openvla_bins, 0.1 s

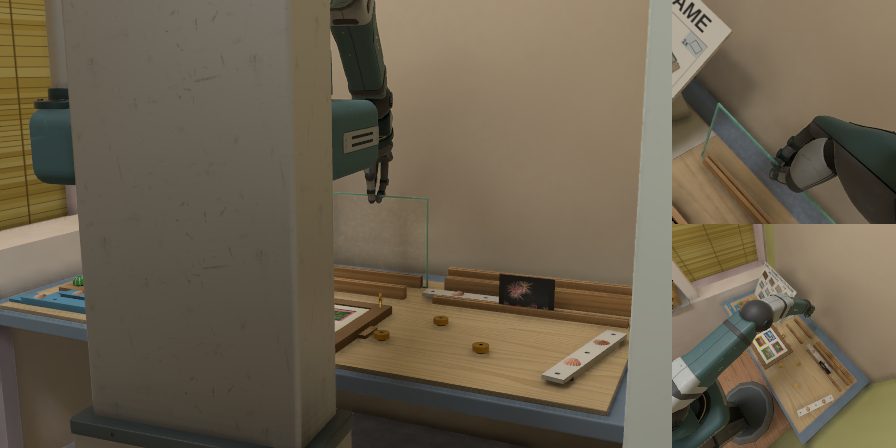R 79 -58 1660, -6 97 22, 32 -19 93, 0, tips 16 39 124, 22 51 125, 4 49 125. Base. Camera 1259, -1 -98 -19

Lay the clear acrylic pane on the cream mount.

128 128 128 128 128 128 0 128 128 128 128 128 128 128 128 128 128 128 128
